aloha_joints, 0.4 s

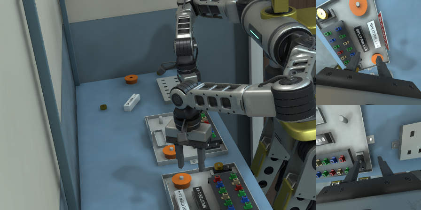R joints 80 61 -101 136 -106 79 74, 287 -200 48, -2 1 -100, 4 -100 -1, 53. L joints 106 65 -113 118 -88 79 108, 382 277 111, 0 0 -100, 83 -55 0, 47. Torso joints 440. Base. Camera 580 1426 897, -10 -88 -46, -98 16 -10
[1.848, 1.133, -1.980, 2.054, -1.536, 1.378, 1.877, 0.43, 1.396, 1.072, -1.760, 2.372, -1.857, 1.387, 1.287, 0.49, 0.440, 0.000, 0.000, 0.000]

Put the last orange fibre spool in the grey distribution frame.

[1.847, 1.132, -1.980, 2.053, -1.537, 1.377, 1.877, 0.43, 1.394, 1.139, -1.753, 2.336, -1.822, 1.350, 1.071, 0.76, 0.440, 0.000, 0.000, -0.001]
